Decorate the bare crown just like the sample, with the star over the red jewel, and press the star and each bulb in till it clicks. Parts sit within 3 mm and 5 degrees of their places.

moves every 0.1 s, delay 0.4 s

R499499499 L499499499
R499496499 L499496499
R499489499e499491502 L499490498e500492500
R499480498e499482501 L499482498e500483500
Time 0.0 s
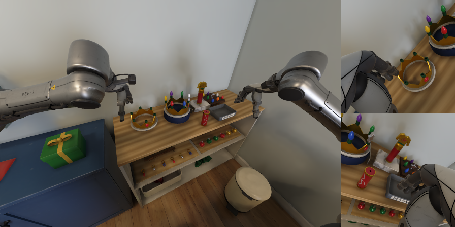C537 R586572361500600500489500599104t509490633i525612635m507613635r489613631e642570282 L453565349500600500511500401104t509510633i525388635m506387635r489387631e373542303

R499475498e499477501 L499475498e500478500
R499474498e499476502 L499474498e501477501
R499476499e499477502 L499476499e501478501
R499481499e499481500 L499481500e500481500
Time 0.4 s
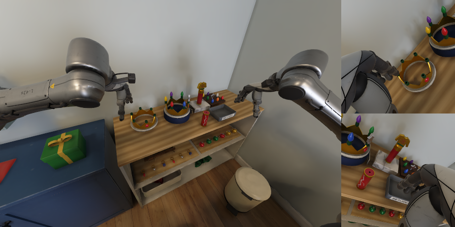C537 R586572361500600500489500599104t509490633i525612635m507613635r489613631e642569282 L453564349500600500511500401104t509510633i525388635m506387635r489387631e373542302

R499489499 L499489499e500489500
hold
hold
hold
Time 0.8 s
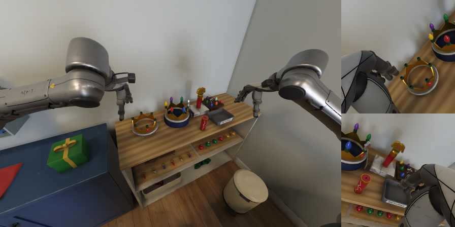C537 R586572361500600500489500599104t509490633i525612635m507613635r489613631e642569283 L453565349500600500511500401104t509510633i525388635m506387635r489387631e373542303

hold
hold
B502498500
B509492500
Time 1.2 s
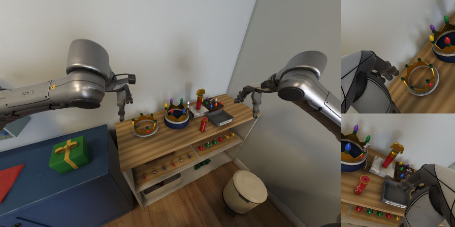C537 R586572361500600500489500599104t509490633i525612635m507613635r489613631e642570282 L453565349500600500511500401104t509510633i525388635m506387635r489387631e373542303

L500500500 B518484500
B526477500
B533470499
B540464499
R502499498 B544461500
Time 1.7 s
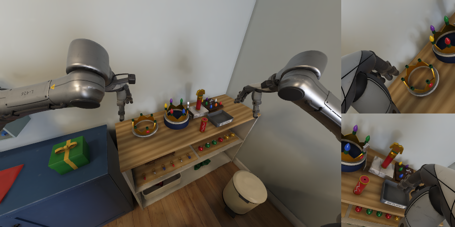C536 R586571361500600500489500599104t509490633i525612635m507613635r489613631e644570286 L453564349500600500511500401104t509510633i525388635m506387635r489387631e375542306

B547458500
B548457499
B548457499
B546459499
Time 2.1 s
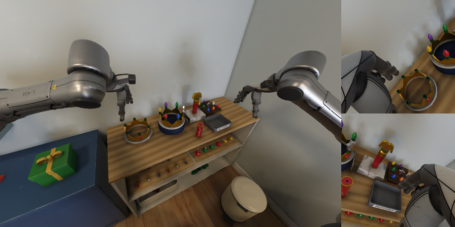C537 R586572361500600500489500599104t509490633i525612635m507613635r489613631e644570286 L453565349500600500511500401104t509510633i525388635m506387635r489387631e375542306

B542463500
B536468500
B529473499
B521480499
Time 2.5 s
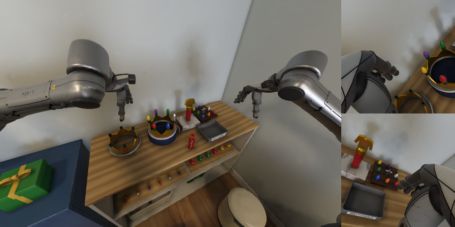C537 R586572361500600500489500599104t509490633i525612635m507613635r489613631e642569282 L453565349500600500511500401104t509510633i525388635m506387635r489387631e373542302

B513489500
hold
hold
hold
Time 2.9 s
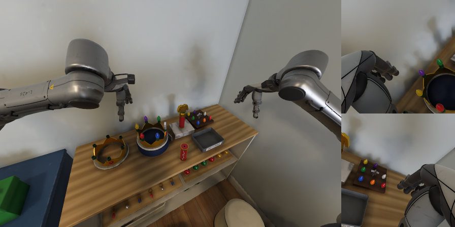C537 R586572360500600500489500599104t509490633i525612635m507613635r489613631e642569282 L453565348500600500511500401104t509510633i525388635m506387635r489387631e373542302

hold
hold
hold
hold
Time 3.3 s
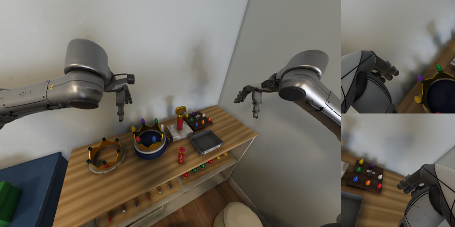C537 R586572360500600500489500599104t509490633i525612635m507613635r489613631e642569282 L453565349500600500511500401104t509510633i525388635m506387635r489387631e373542302

hold
hold
Rr500496501
Rr499475498
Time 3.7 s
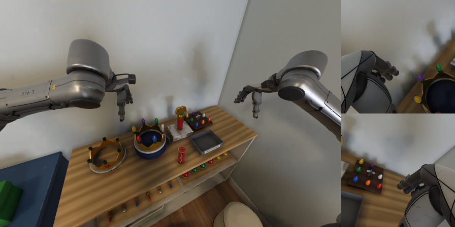C537 R586572361500600500489500599104t509490633i525612635m507613635r489613631e642569282 L453565349500600500511500401104t509510633i525388635m506387635r489387631e373542302

Ri501500500r499439478
Rr500437450
Rr502462445
Rr502490463
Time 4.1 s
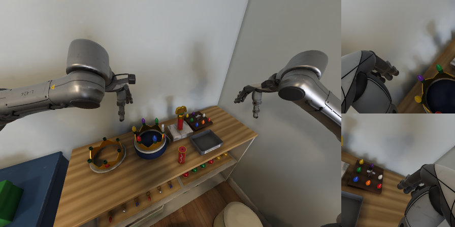C537 R586572361500600500489500599104t509490633i525612635m507613635r489610632e642569282 L453565349500600500511500401104t509510633i525388635m506387635r489387631e373542303

Rr501501488
Rr500500496
R498500501t501504501i500497501m500498500
R495502508500499500500t501508501i500494501m500494500 L496500498e495498496
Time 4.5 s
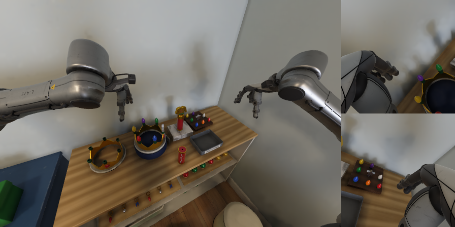C537 R586572361500600500489500599104t509490633i526612635m507613635r489543579e642569282 L453565349500600500511500401104t509510633i525388635m506387635r489387631e373542303

R492506517500498500500t502510500i500491500m500491500 L491500498e491490490
R487511527500497500500t502510500i500490500m500489500 L485499497e486490485
R484515535500495500500t502510500i500491499m500489500 L480499497e484494482
R482518540501494500500t502510500i500491500m500489500 L475499496
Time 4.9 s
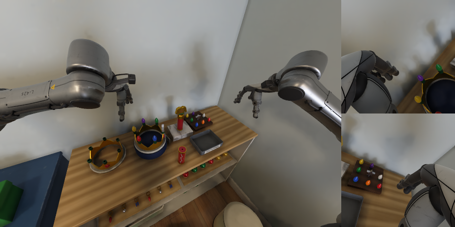C537 R586572362500600500489500599103t509492634i526611635m507612635r489544572e641570284 L453565349500600500511500401104t509510633i525388635m506387635r489387631e372541302

R481520542501494500500t502511500i500490500m500489500 L470499495
R480521542501493500500t502511500i500489500m500489500 L466499494
R481522541502493500500t502510500i500489500m500489500 L462500494
R482523541502493500500t502509500i500489500m500489500 L459499494
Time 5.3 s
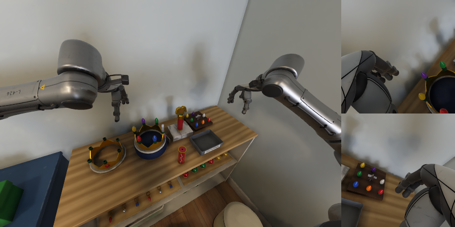C537 R581577373500600499484501599080t511504634i526599636m506600635r489543572e636572292 L448565348500600500511500401104t509510633i525388635m506387635r489387631e368538297

R482525540502493500500t501509500i500489500m500489500 L457499493e478503461
R483527539502493500500t501509500i500489500m500489500 L455499493
R483529538502493500500t501509500i500494500m500495500 L454500493
R484531537502494500500t500502500i500494500m500495500 L453499493
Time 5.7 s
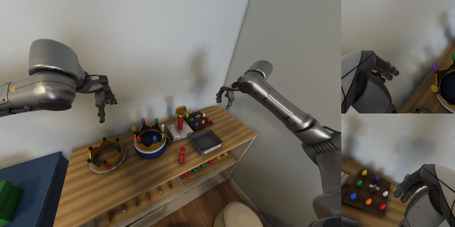C537 R573588394500600498473501596050t513518634i526584636m506584635r489543572e623578307 L431565346500600500511500401104t509510633i525388635m506387635r489387631e355538279

R486534535501494500500t500502500m500497500 L453499493
R487537531501494500500i500498500m500499500 L454499493
R489539526502494500500t501508499i499496499m500496499r500500498 L455498493
R492538519502495500500t500501500i500500499m500499500r501500500 L456499493
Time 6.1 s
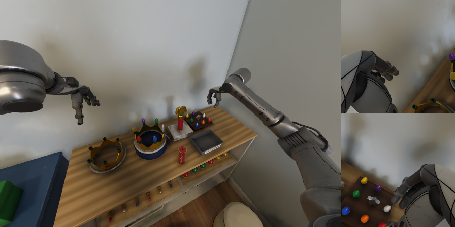C537 R566600411500600499463501593028t515529634i526573636m506573635r489543572e611582316 L412565344500600500511500401104t509510633i525388635m506387635r489387631e347536259

R495533512502496500500t500501500i500499500m500499500 L458499493
R498525505i500502500r500500501 L461499493
R500517501501499500500 L464498494
Ri500501500 L468499495
